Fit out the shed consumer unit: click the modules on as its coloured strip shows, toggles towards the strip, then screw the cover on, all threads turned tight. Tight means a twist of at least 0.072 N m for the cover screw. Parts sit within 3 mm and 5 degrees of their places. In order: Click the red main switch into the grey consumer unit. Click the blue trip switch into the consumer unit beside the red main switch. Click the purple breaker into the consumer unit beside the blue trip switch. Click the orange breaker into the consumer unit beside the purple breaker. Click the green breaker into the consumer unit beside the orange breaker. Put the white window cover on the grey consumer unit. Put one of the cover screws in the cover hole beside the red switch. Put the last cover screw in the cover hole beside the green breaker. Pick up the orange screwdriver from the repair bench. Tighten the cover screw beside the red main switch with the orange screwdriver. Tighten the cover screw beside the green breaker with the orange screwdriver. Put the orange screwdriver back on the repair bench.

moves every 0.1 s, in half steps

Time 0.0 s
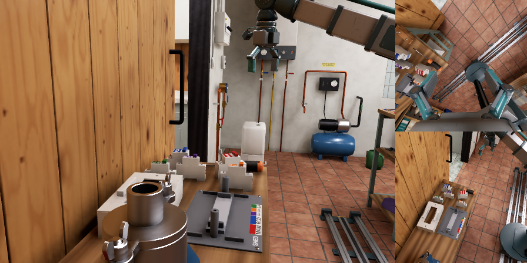C512 R556506521501600505581496558096e576458507

hold
R496506492497512501500
R490516481493532502495
R481530465489562500500
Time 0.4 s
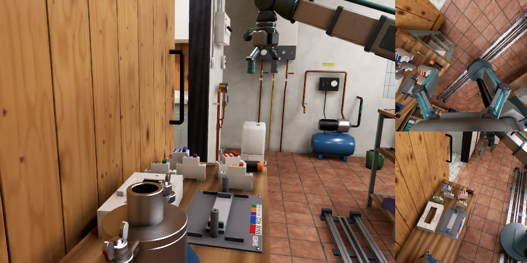C512 R555508520501600503587498550091e576459507

R469542451484590498495
R463552438480612497500
R459556432477624494496
R459560430477630487500
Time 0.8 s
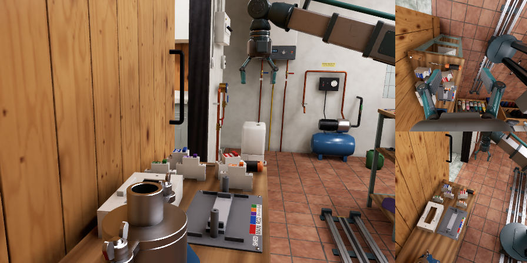C512 R549516510501600492600498493083e571465505

R457560429476632483497
R457560429477632477500
R457558429476630472496
R457558429478628467500
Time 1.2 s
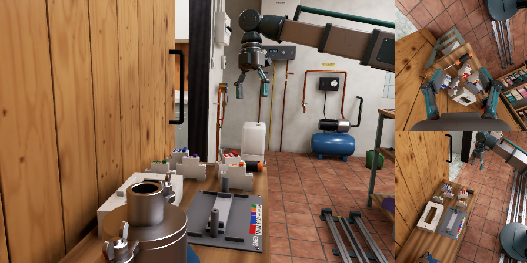C512 R543526499503597477569482430075e565474502

R457558429478628460497
R459558430480626457500
R459558430482626451496
R459556430481624446500
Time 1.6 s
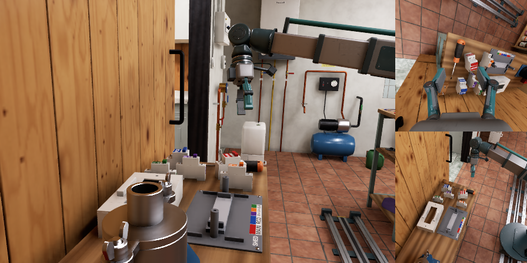C512 R536535487506593464502464407068e557484499

R459558430482622443497
R459556430484620439500
R459556432486616433497
R460554435487612429500
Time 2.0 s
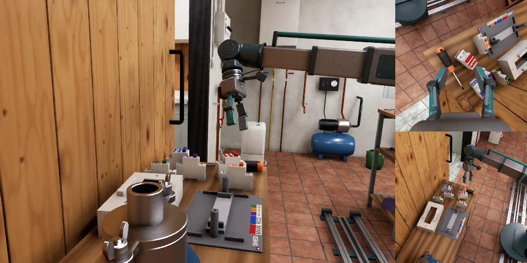C512 R530544476509587451434468431062e549495496

R461554437487606429500
R467546444489592436500
R476536455491572448500
R485522471496548464500
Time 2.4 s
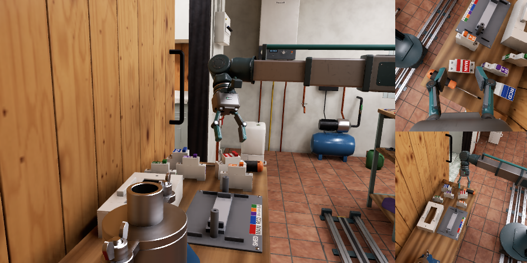C512 R525551467511581442404494473062e543505493

R493512485499526480500
hold
R498502499
hold
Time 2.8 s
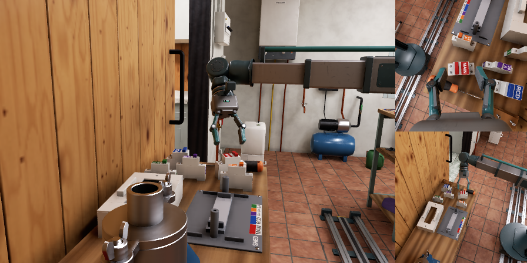C512 R524552466512580441402500481062e542507492

hold
R501512496
R503526491498500499500
R504540489
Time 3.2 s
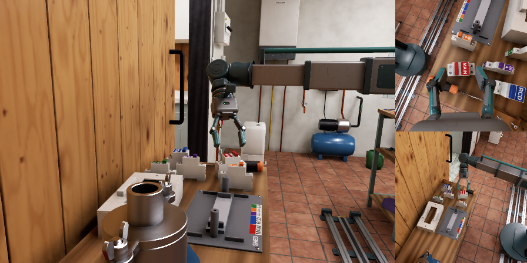C512 R524555465512580441402500481062e542508492

R502546488
R503546492
R501538496
R501524498
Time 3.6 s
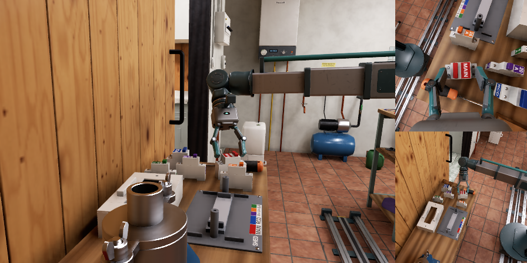C512 R525561464512579440402500481062e542514491

hold
hold
R500502500500498500471
hold
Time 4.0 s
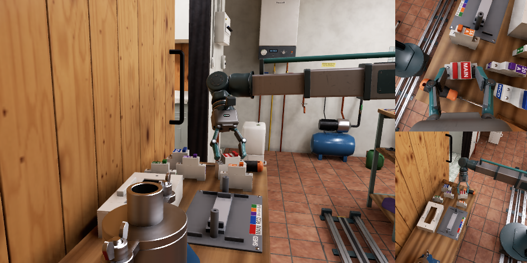C512 R525562464512579440402500480062e542516491

hold
hold
hold
hold
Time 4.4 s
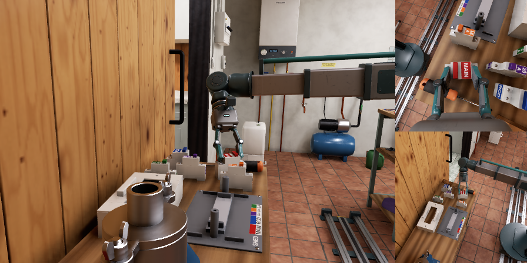C512 R525563464512579440402500480044e542516491

hold
hold
hold
hold
R500476500
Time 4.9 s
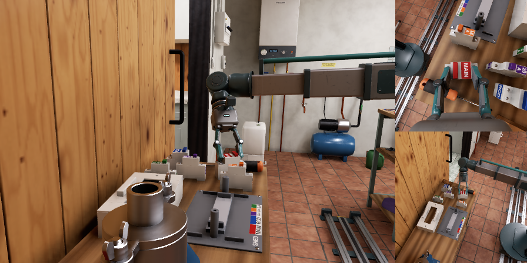C512 R525563464512579440402500480044e542516491

R500448500
R498410493500502500500
R497388478500504500500
R489398443500510500500
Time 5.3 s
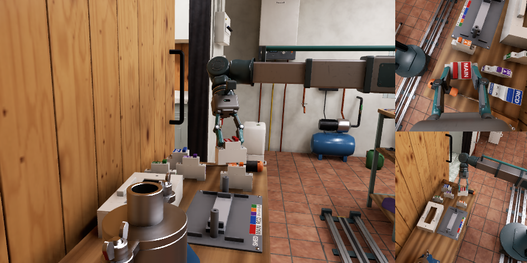C512 R524549462512580441402500481044e542506490

R483424405500516500500
R475460374498520499500
R474484359498522499500
R472498354497524501500
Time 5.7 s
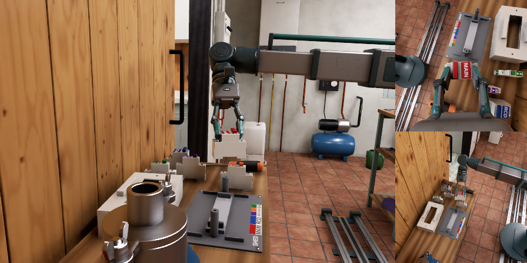C512 R521542443506579440400501492044e542498476

R472502352499524502500
R473504350499526502500
R473504350500526500500
R471504351498526499500
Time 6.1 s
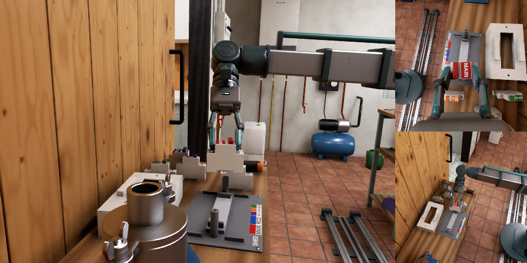C512 R517543419497580440400500506044e544499455

R472508354498524499500
R474524365497522501500
R479544382499520502500
R485556418
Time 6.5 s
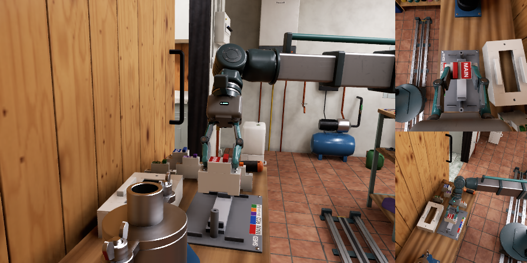C512 R513547398490579440402500518044e544502436

R491558454
R495542483
hold
hold
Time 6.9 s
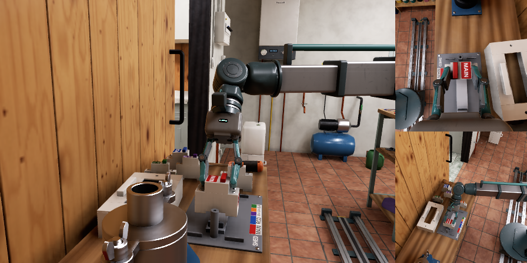C512 R512554394488579440402500519044e544508431

hold
hold
R501506503
R503514503
R503522503
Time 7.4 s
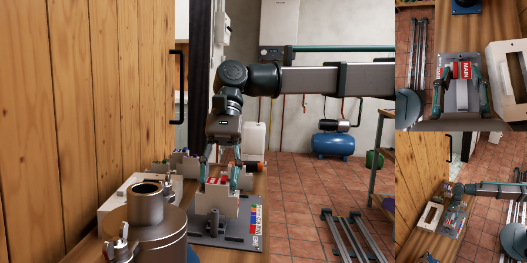C512 R513555394488579440402500519044e544509431

R504528501
R502530501
R500530500
R500526500
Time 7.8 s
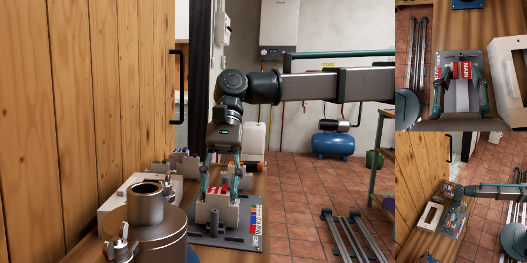C512 R513560394488579440402500519044e544513431

R500526500
R500526500
R500532500503500499500
R499534497
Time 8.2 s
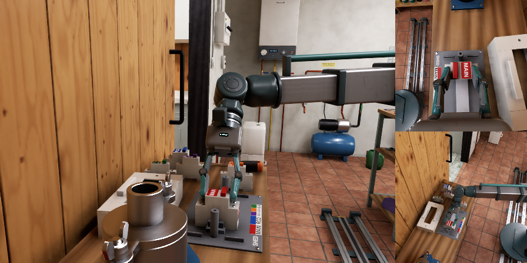C512 R513561394488578439402500520044e544515431

R500530500
R500522500
R502514501
R501504503
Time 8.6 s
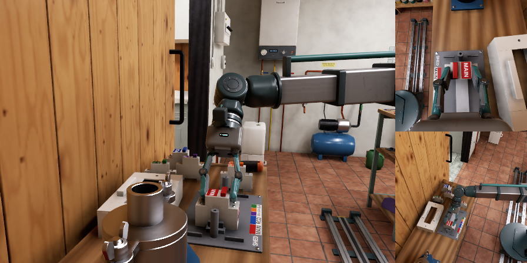C512 R513561394488578438402500520044e544515432

R501496503
hold
R501494503
hold
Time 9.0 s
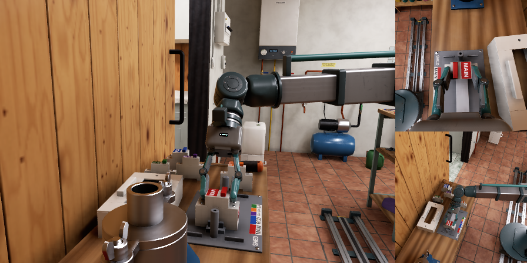C512 R513561394488579439402500520044e545515431

hold
R500498500500500500500
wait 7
R500500500500500500514
hold
hold
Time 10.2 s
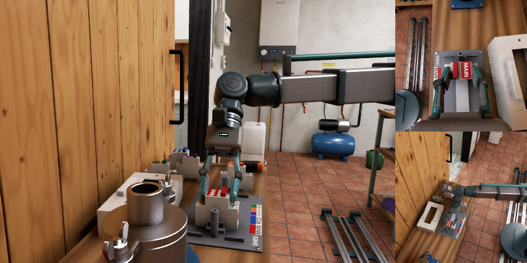C512 R513561394488579440402500520047e544514431

hold
hold
hold
R502496501
R500476506503500499500
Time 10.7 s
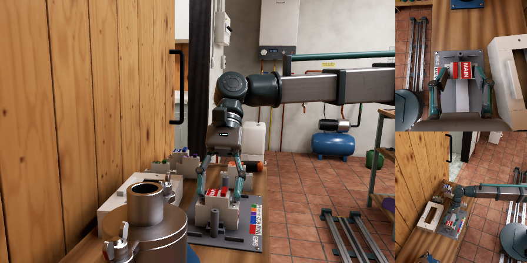C512 R513561394488579440402500520058e544514431

R498456518
R488450551501498498500
R477460587498496499500
R469478616
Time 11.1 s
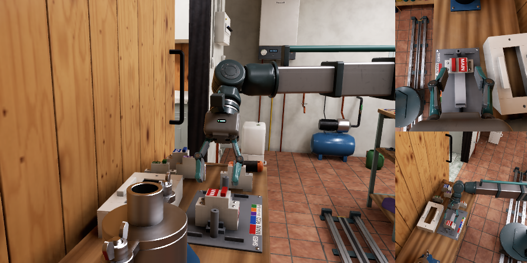C512 R511554400489579440402500519058e543509436

R465490632497496501500
R464496636497496501500
R465498638497496501500
R463498640497496501500
